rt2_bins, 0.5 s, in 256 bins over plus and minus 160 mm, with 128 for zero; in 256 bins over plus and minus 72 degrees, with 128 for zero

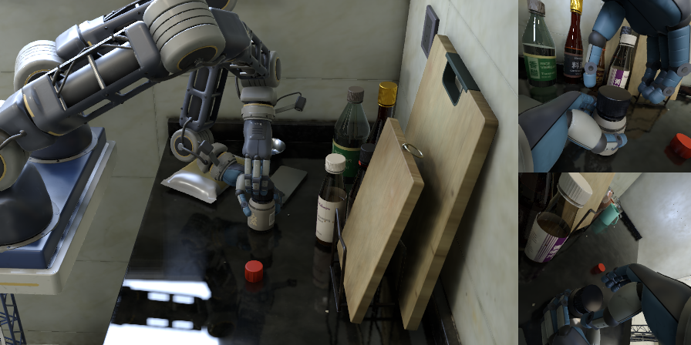R 630 56 117, 0 0 -100, -3 -100 0, 60, tips 12 3 105, 18 75 105, 4 75 105, -10 75 102. L 630 55 45, 28 -83 -49, -95 -31 -2, 44, tips 16 -11 104, 17 -67 105, 3 -69 105, -11 -67 102. Camera 654 -1010 807, -2 84 -54, 100 3 1

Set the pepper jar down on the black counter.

0 143 132 160 129 128 152 69 128 128 128 128 128 128 128 128 128 128 128 128 128 128 129 128 128 128 163 128 128 128 128 128 128 128 128 128 128 128 128
